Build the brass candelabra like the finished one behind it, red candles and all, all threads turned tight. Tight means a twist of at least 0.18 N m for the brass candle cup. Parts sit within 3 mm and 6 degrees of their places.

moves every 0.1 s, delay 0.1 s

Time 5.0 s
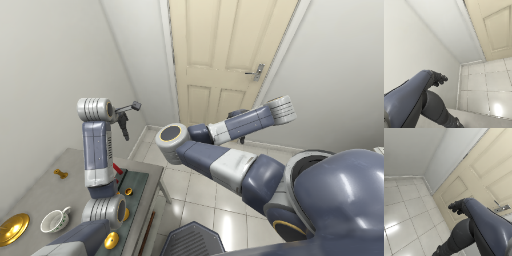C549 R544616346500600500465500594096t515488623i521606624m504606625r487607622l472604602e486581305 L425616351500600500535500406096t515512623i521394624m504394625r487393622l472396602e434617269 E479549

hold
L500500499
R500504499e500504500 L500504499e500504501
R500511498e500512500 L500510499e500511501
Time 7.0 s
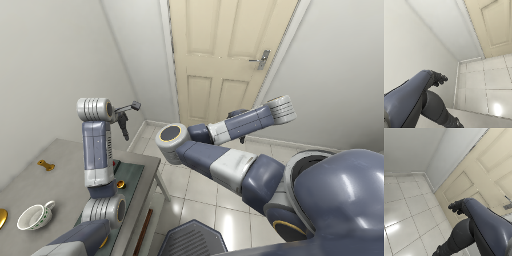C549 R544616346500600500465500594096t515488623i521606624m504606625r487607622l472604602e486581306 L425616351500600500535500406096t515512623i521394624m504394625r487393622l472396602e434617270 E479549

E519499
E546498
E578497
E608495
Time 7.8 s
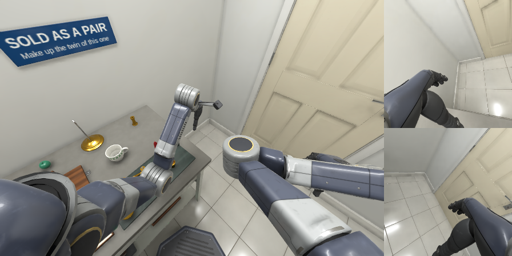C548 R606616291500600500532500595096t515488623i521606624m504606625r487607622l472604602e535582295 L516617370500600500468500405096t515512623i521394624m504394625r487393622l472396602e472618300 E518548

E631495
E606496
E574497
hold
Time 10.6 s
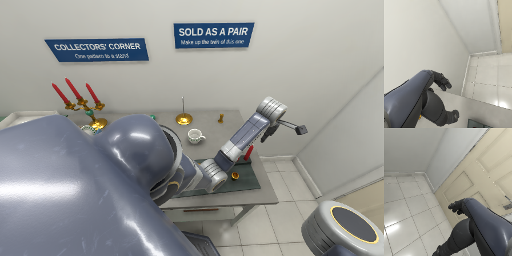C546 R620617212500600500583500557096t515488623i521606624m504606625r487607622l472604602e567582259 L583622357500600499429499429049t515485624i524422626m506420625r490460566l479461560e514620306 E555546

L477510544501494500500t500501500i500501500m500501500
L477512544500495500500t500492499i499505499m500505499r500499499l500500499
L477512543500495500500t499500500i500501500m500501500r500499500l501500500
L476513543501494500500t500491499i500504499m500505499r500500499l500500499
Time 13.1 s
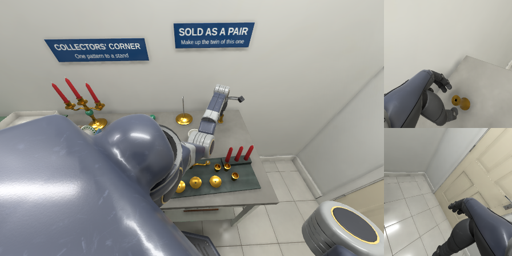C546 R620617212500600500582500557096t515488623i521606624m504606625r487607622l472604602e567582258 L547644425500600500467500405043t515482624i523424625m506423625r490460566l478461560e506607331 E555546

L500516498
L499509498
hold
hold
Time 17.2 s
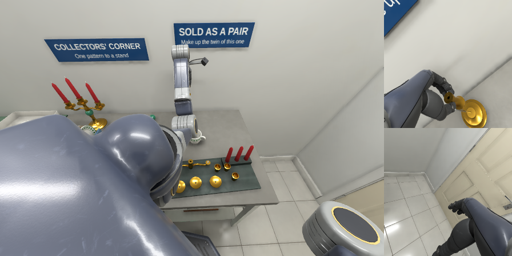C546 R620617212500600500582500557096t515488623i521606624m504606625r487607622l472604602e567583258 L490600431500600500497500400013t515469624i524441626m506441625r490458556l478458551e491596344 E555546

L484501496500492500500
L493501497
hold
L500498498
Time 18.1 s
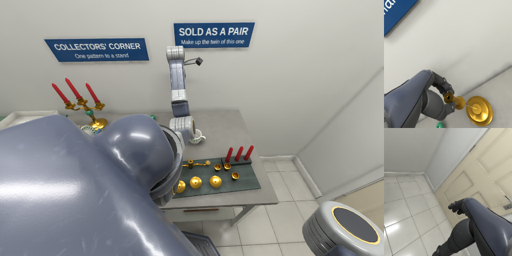C546 R620617212500600500583500557096t515488623i521606624m504606625r487607622l472604602e567583258 L484602431502600501506501400013t515469624i524441626m506441625r490458556l478458550e489598343 E555546

L500507498
L500506499
L500505499
Li498508497r500499500
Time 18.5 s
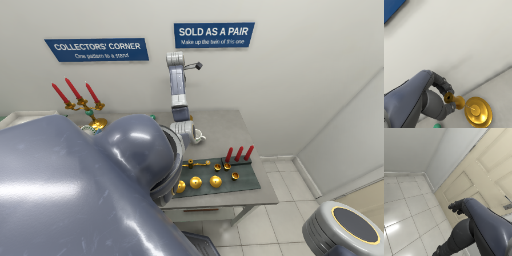C546 R620617212500600500583500556096t515488623i521606624m504606625r487607622l472604602e567583258 L485606431502600503506503400013t515469624i524441626m506441625r490458556l478458550e489602341 E555546

hold
hold
L499505498501499495500
L498513498501499490500
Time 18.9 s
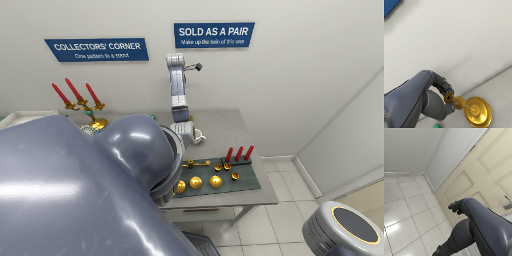C546 R620617212500600500583500557096t515488623i521606624m504606625r487607622l472604602e567583258 L485607431502600503506503400013t515470624i524441626m506441625r490457556l478458550e489602341 E555546

L496518498501500487500
L496519498501500485500
L497520498501500485500
L498521498501500486500
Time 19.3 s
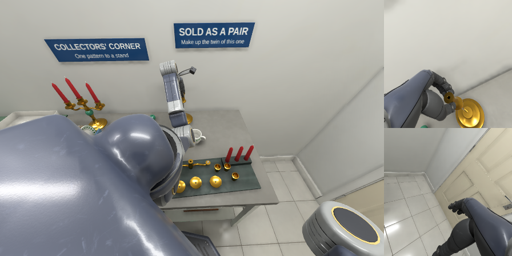C546 R620617212500600500583500557096t515488623i521606624m504606625r487607622l472604602e567582258 L484614431521598505507503400013t515469624i524441626m506442625r490457556l478458550e488606338 E555546

L497521498502500486500
L497523497501500487500
L498529497500500492500
L499535498501500497500
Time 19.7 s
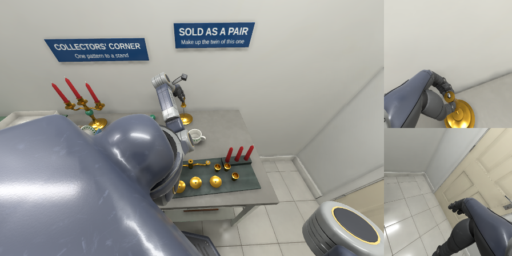C546 R620617212500600500583500557096t515488623i521606624m504606625r487607622l472604602e567582258 L484624431540591506508503400013t515469624i524440626m506442625r490457556l478458550e486610335 E555546

L500537498
L500533497500500500500
L500523497
L500514498
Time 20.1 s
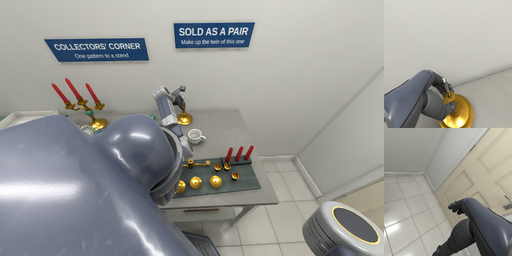C546 R620617212500600500583500557096t515488623i521606624m504606625r487607622l472604602e567583258 L484639431543590506508503400013t516469624i524440626m506442625r490457556l478458550e486615330 E555546

L500506498
hold
Lt499491498i498509497m501504499
hold
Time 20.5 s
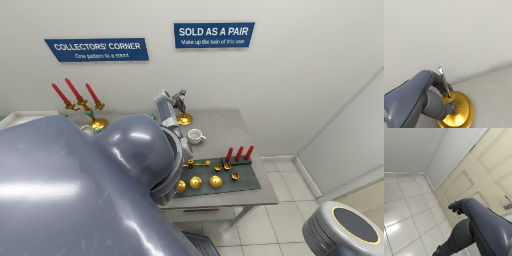C546 R620617212500600500583500557096t515488623i521606624m504606625r487607622l472604602e567582258 L484643431543590506508503400013t516469624i524440626m506442625r490457556l478458550e485616329 E555546

Lt500493498i499507498m500503499
Lt500498499i500502499m499501499
Lt500501500i500499500m499500500
Lt500502500i500497500m500498500
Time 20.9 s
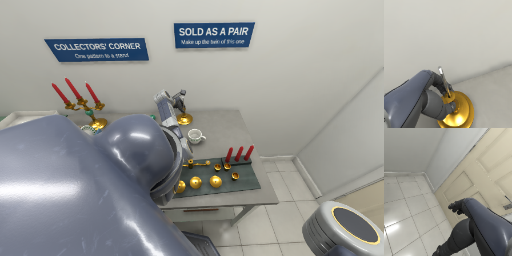C546 R620617212500600500583500557096t515488623i521606624m504606625r487607622l472604602e567583258 L484643431543590506508503400013t515469624i524440626m506441625r490457556l478458550e485616329 E555546

Lt500503500i500497500m500497500
Lt501504500i500496500m500496500
Lt500511500i500487499m500486500r500502504l500501503
Lt500508500i499487499r500501503
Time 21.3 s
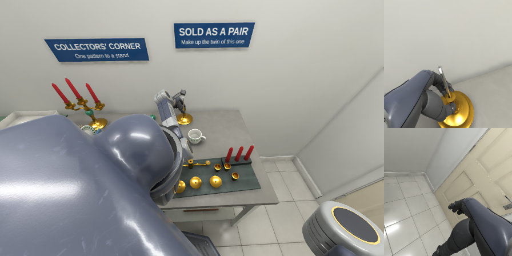C546 R620617212500600500583500557096t515488623i521606624m504606625r487607622l472604602e567583258 L484643431543590506508503400020t515472624i524436626m506438625r490457556l478458550e485616329 E555546

Li499492499m501491500r500502507l501502506
Lr500500504l501501503
Li500501500r500500504l500500502
Lr500500502l500500502
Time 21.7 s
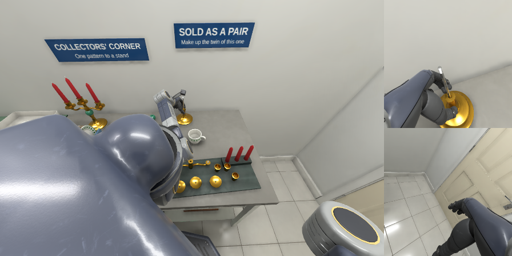C546 R620617212500600500583500557096t515488623i521606624m504606625r487607622l472604602e567583258 L484643431543590506508503400039t515480624i523425625m506426625r490459562l479460556e485616329 E555546

Lr500500502
Lr500500502
Lr500500502l500500502
L499498498t500505500i500496500m500495500r500501501
L494491498t500513500i500488500m500488500r500501501
L487485497m500488500
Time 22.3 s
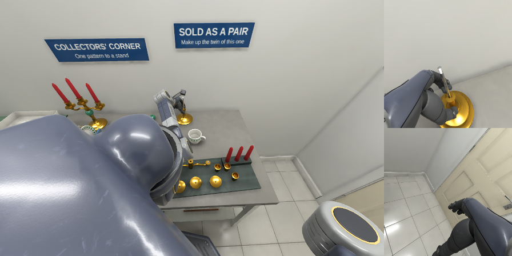C546 R620617212500600500583500557096t515488623i521606624m504606625r487607622l472604602e567583258 L484643431543590506508503400040t515481624i524425625m507425625r490459566l478460559e485616329 E555546

L478484497500499502500l501501501
L469488497499497505500
L462497498498495509500
L456507498498494511500
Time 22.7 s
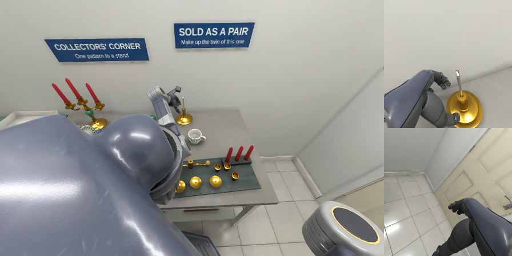C546 R620617212500600500583500557096t515488623i521606624m504606625r487607622l472604602e567583258 L475638430540592506510503401064t515493624i524414625m507413625r490460566l479461560e483614332 E555546

L455511498498494512500
L455511499497493512500
L455511499497493512500
L455511499497493512500
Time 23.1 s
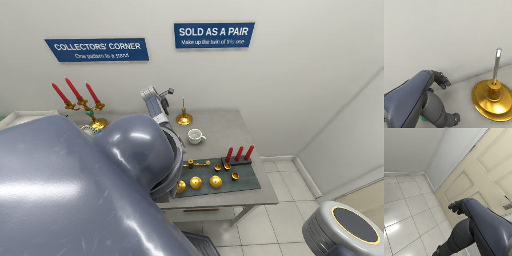C546 R620617212500600500583500557096t515488623i521606624m504606625r487607622l472604602e567583258 L455642430523597506519501402064t515493624i524414625m507413625r490460566l479461560e477613333 E555546

L456511499496493512500
L460509499496494511500
L469506499498495508500
L480504498499496506500
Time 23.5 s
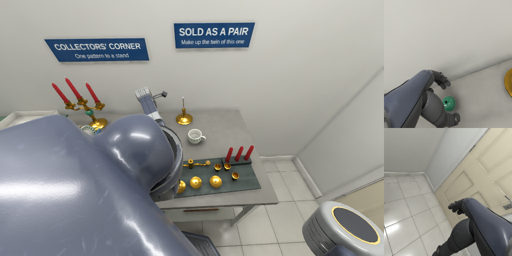C546 R620617212500600500583500557096t515488623i521606624m504606625r487607622l472604602e567583258 L435648430505600501529500404064t515493624i524414625m507413625r490460566l479461560e471610335 E555546

L490502499
hold
L500499499500500500500
L500499498
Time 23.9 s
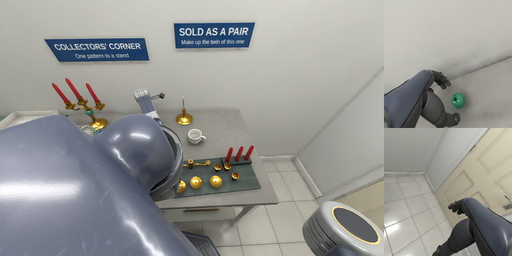C546 R620617212500600500583500557096t515488623i521606624m504606625r487607622l472604602e567583258 L430649430500600500532500405064t515493624i524414625m507413625r490460566l479461560e469610336 E555546

hold
L500505499
L500512501
L500516501
L500515500
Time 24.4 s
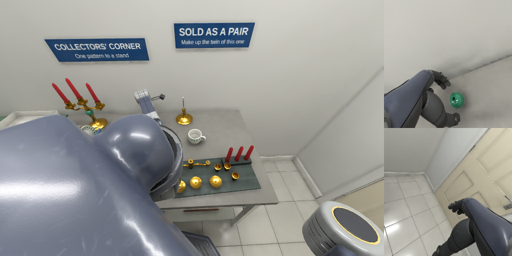C546 R620617212500600500583500557096t515488623i521606624m504606625r487607622l472604602e567583258 L430652431500600500532500405064t515493624i524414625m507413625r490460566l479461560e469610336 E555546

L500514499
L500511498
L500506498
hold
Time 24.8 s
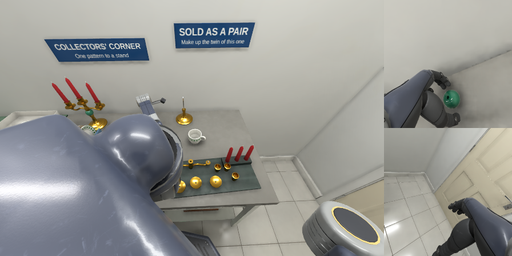C546 R620617212500600500583500557096t515488623i521606624m504606625r487607622l472604602e567583258 L430659431500600500532500405064t515493624i524414625m507413625r490460566l479461560e469610335 E555546

hold
hold
Lt500493500i500506500m500505500
hold
Li500506500m500505500
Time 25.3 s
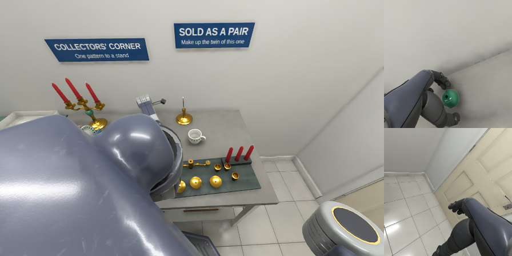C546 R620617212500600500583500557096t515488623i521606624m504606625r487607622l472604602e567583258 L430659431500600500532500405059t515490624i524416625m507415625r490460566l479461560e469610335 E555546

Lt500495500i500505500m500505500
Lt500496500i500505500m500505500
Lt500496500i500505500m500505500
Lt500497500i500505500m500505500
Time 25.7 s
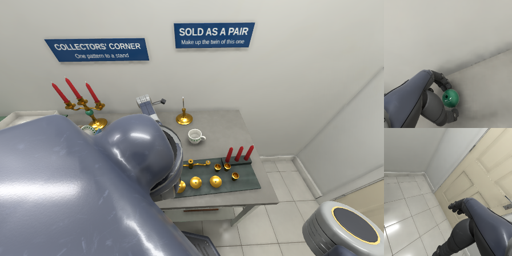C546 R620617212500600500583500557096t515488623i521606624m504606625r487607622l472604602e567583258 L430659431500600500532500405047t515484624i524423625m507422625r490460566l479461560e469610335 E555546

Lt500496500i500504500m500505500
Li500504500m500505500
Lt500497500i500499500m500505500
Lt500501500i500499500m500505500
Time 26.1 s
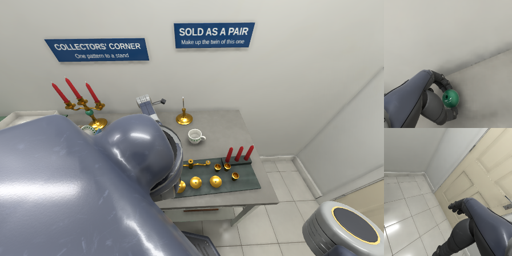C546 R620617212500600500583500557096t515488623i521606624m504606625r487607622l472604602e567583258 L430659431500600500532500405039t515481624i524427625m507428625r490460566l479461560e469610335 E555546

Lt500499500i500501500m500501500
Lt500494500i500504500m500502499r500500499l500499499
Lt500491499i500505500r500500497l501500497
L501493499t500494499i500502500
L504484499t500493499i499504499m500504499r500500497l501500497
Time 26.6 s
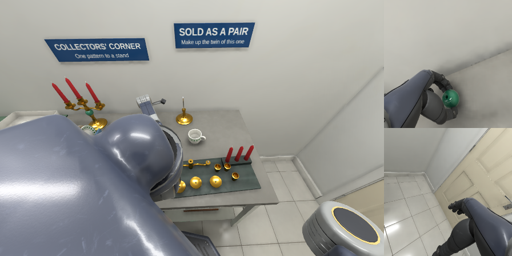C546 R620617212500600500583500557096t515488623i521606624m504606625r487607622l472604602e567583258 L430659431500600500532500405037t515480624i524428626m507428625r490460564l479461558e469610335 E555546

L512472500t501492499i499505499m500505499r500500497l500500497
L523464499r500500497
L530459499t501490499r500500497l500500498
L532458499t501489498i500505499m500505498r500500497l500499498
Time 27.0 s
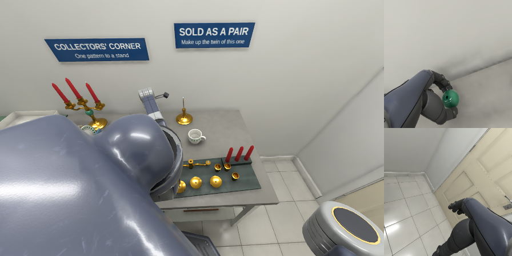C546 R621617212500600500583500556096t515488623i521606624m504606625r487607622l472604602e568583258 L437647431500600500532500405037t515480624i524428625m507429625r490460561l479461555e472611335 E555546

L532457500t501488498i499506499l500499498
L532458500m499506498r500499498l500499498
L533459499l500499498
L534460498r499499498
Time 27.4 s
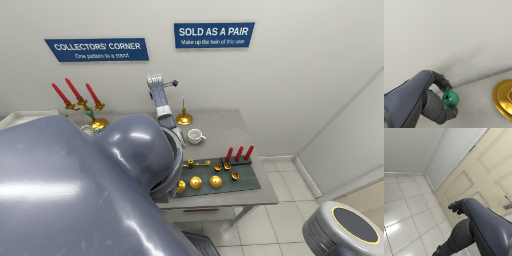C546 R620617212500600500583500556096t515488623i521606624m504606625r487607622l472604602e567583258 L451629431500600500532500405036t515480624i523429625m506429625r491460558l479460552e478608337 E555546

L536462498
L539465498
L542470498t500488498r500498499l500499499
L544476498
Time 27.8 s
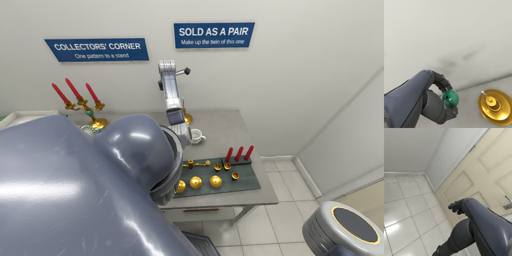C546 R620617212500600500583500556096t515488623i521606624m504606625r487607622l472604602e567583258 L468613431500600500532500405036t515480624i523429625m506429625r490459557l478459551e485604340 E555546

L540485499
L531493499
L518498499
L507499499
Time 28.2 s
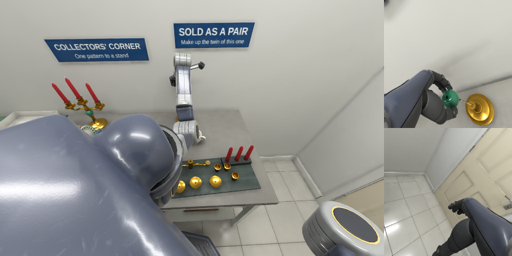C546 R620617212500600500583500556096t515488623i521606624m504606625r487607622l472604602e567583258 L483608431500600500532500405036t515480624i523429625m506429625r490457556l478458551e492601341 E555546

hold
hold
hold
L500504499499500497500
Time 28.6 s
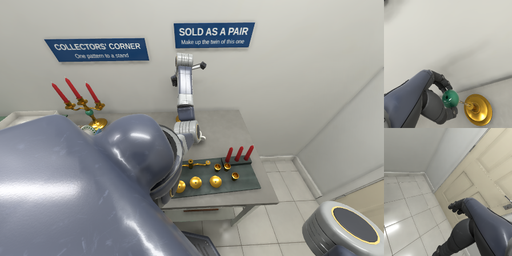C546 R620617212500600500583500557096t515488623i521606624m504606625r487607622l472604602e567582258 L484608431500600500532500405036t515480624i523429625m506429625r490457556l478458551e493601341 E555546

L500509500499500495500
L499511499
L499509498t500488498m501505499
L500504498
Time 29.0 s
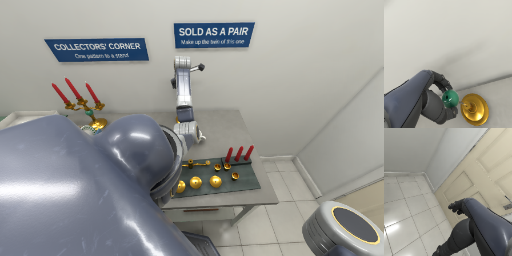C546 R620617212500600500583500557096t515488623i521606624m504606625r487607622l472604602e567582258 L485613431504600499532498405036t515480624i523429625m506429625r490457556l478458551e493601341 E555546

hold
hold
hold
L498507498502500495500
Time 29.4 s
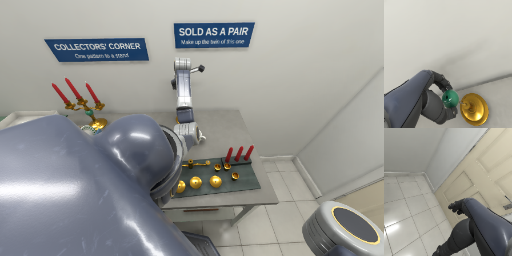C546 R620617212500600500583500557096t515488623i521606624m504606625r487607622l472604602e567582258 L485614431504600499532498405036t514480624i523429625m507429625r490457556l478458551e492602340 E555546

L498516498503500490500
L497521498504500488500
L498522498505500487500
L497523497505500486500
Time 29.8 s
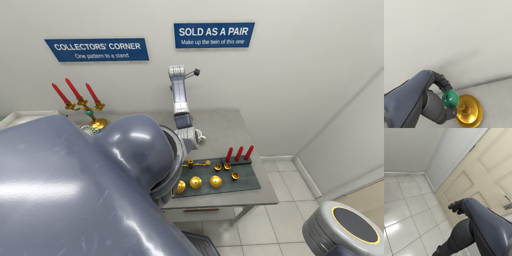C546 R620617212500600500583500557096t515488623i521606624m504606625r487607622l472604602e567582258 L485621431519598504531498405036t514480624i523429625m507429625r490457556l478458551e492606337 E555546

L497523497505500487500
L497524498504500490500
L498524498503500492500
L499519498
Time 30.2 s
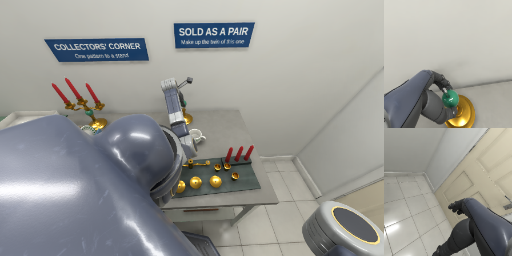C546 R620617212500600500583500557096t515488623i521606624m504606625r487607622l472604602e567583258 L484632431535593509531498405036t514479624i523428625m507429625r490457556l478458551e490613331 E555546

L499512498
L499505498
hold
hold
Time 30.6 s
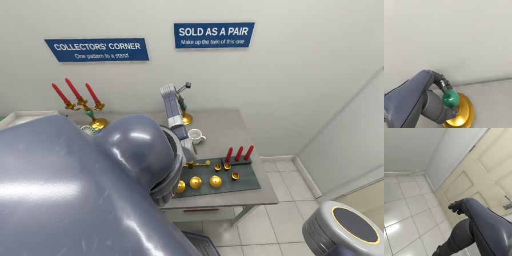C546 R620617212500600500583500557096t515488623i521606624m504606625r487607622l472604602e567582258 L484637431537592510531498405036t514479624i523428625m507429625r490457556l478458551e489615329 E555546

Lt501492498i500505499m499504499
Lt500497500i500502500m500501500
Lt500501500i500499500m500499500
Lt500502500i500497500m501498500
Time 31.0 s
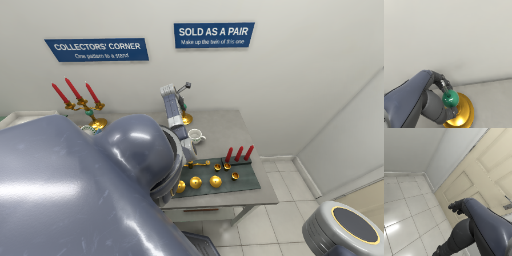C546 R620617212500600500583500557096t515488623i521606624m504606625r487607622l472604602e567583258 L484637431537592510531498405037t515480624i524428626m506428625r490457556l478458551e489615329 E555546

Lt500503500i500496500m500497500
Lt500504500i500495500m500496500
Lt500510500i500490500m500489500r500500503l500502504
Lt500508500m500490500r500501504l500501503
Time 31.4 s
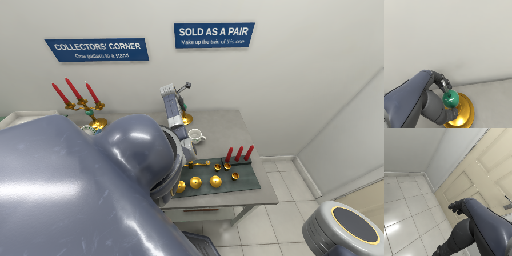C546 R620617212500600500583500556096t515488623i521606624m504606625r487607622l472604602e567583258 L484637431537592510531498405045t515484625i524423626m507425625r490457556l478458551e489615329 E555546

Lr500502507l501502506
Lr500501504l501501502
Lr500499504l501502503
Lr500500502l501501503
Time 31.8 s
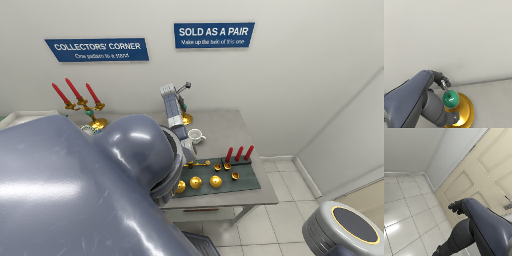C546 R620617212500600500583500557096t515488623i521606624m504606625r487607622l472604602e567583258 L484637431537592510531498405060t515491624i524416626m507416625r490459562l479461556e489615329 E555546

L500499499r500500502
Ll500500502
Lr500501501
Lr500501501l500499501
hold
L499497498r500500501
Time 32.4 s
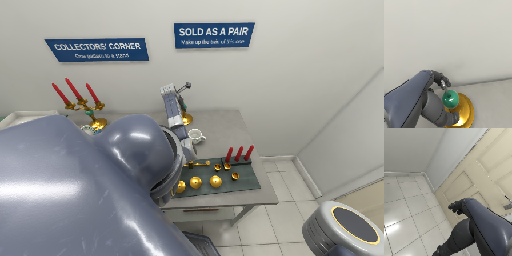C546 R620617212500600500583500557096t515488623i521606624m504606625r487607622l472604602e567583258 L484637431537592510531498405060t515491624i524416626m507416625r490460565l479461559e489615329 E555546

L495489497r500500501
L490481496
L487478495
L488480495
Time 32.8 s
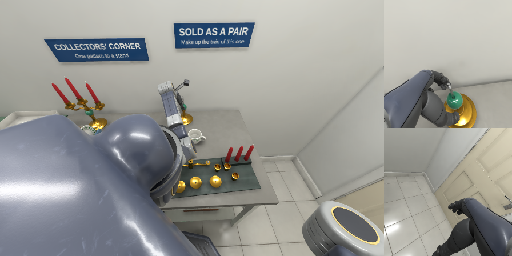C546 R620617212500600500583500557096t515488623i521606624m504606625r487607622l472604602e567582258 L481631430537592510531498405060t515491624i524416626m507416625r490460566l479461560e489614330 E555546

L494488496
L498495498
hold
hold
L497496489499500502500t500496500i500504500m500504500
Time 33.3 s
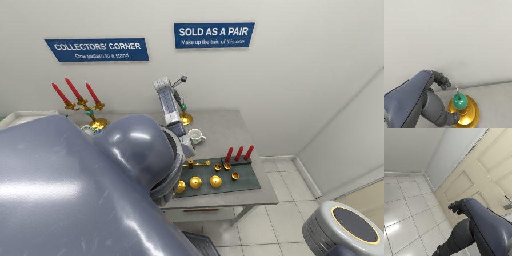C546 R620617212500600500583500556096t515488623i521606624m504606625r487607622l472604602e567583258 L479627429537592510531498405060t515491624i524416626m507416625r490460566l479461560e488613332 E555546

L494493477499500504500t500495500m500505500
L493490464499500506500i500505500m500505500
L493489455498500508500t500496500i500505500m500505500
L495489450497500508500t500496500
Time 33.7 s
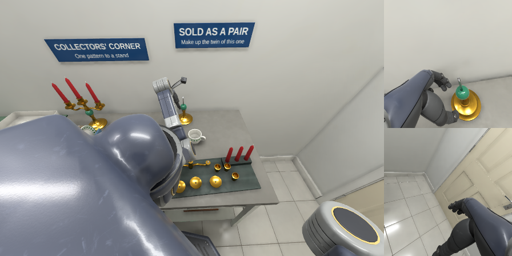C546 R620617212500600500582500557096t515488623i521606624m504606625r487607622l472604602e567583258 L477625421532594509531499405052t515487624i524420626m507420625r490460566l479461560e488617328 E555546

L499491448497500507500t500499500i500501500m500501500
L504495448497500506500t501494499i500503499m499503499r500500498l500500499
L510499449498501505500t500499500i500501500m500501500r499500500l500501500
L517504451t500495499i500504499m500504499r500500499l500500499
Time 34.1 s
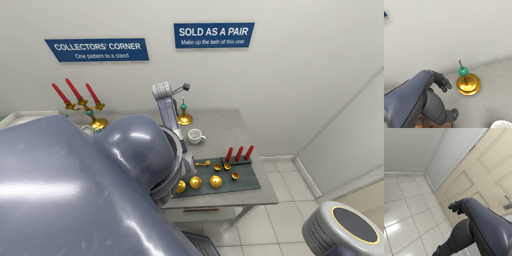C546 R620617212500600500583500556096t515488623i521606624m504606625r487607622l472604602e567583258 L475622399521597507532499405045t515484624i524423625m507423625r490460566l479461559e489624317 E555546

L522508453499500501500t500501500i500499500m500499500r500500501l500500501
L522511453498500502500i500499500m500499500
L521514453498500503500
L519516454498500504500
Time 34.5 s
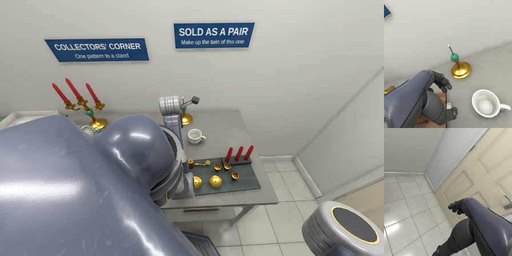C546 R620617212500600500583500556096t515488623i521606624m504606625r487607622l472604602e567583258 L483625379518598505532500405042t515482624i524425625m506424625r490460566l479461560e487632299 E555546

L517517454498500504500
L515518453498500505500
L514519453498501506500
L513519455498501506500
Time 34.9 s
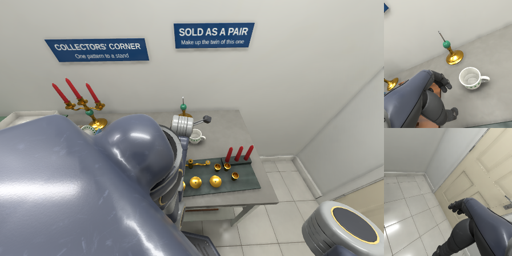C546 R620617212500600500583500556096t515488623i521606624m504606625r487607622l472604602e567583259 L491633358511599503532500405043t515482624i524424625m506424625r490460566l478461560e477635277 E555546

L511517459498500506500
L508514468498500505500
L506510478498500503500
L503505489
